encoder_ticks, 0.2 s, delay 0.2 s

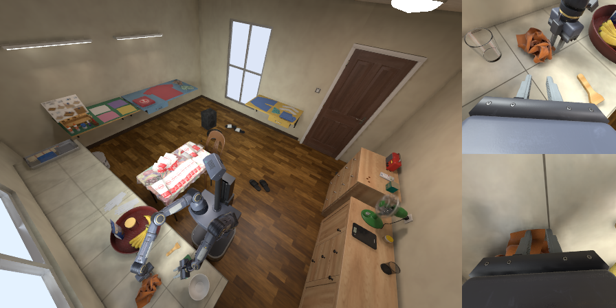R joints 5 76 28 41 -44 71 -65, 671 -127 15, 1 10 -99, -100 10 0, 30. L joints -29 41 -30 110 -75 -26 -133, 558 58 133, 56 -49 -67, -66 -75 0, 30. Torso joints 516. Base. Camera 552 368 1563, -63 -32 -71, -53 84 10
2106,2915,2361,2514,1548,2854,1306,30,1715,2512,1707,3302,1190,1754,540,30,516,0,0,2048

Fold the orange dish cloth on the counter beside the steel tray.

2106,2921,2360,2510,1548,2851,1305,30,1716,2513,1707,3301,1188,1754,542,30,516,0,0,2048
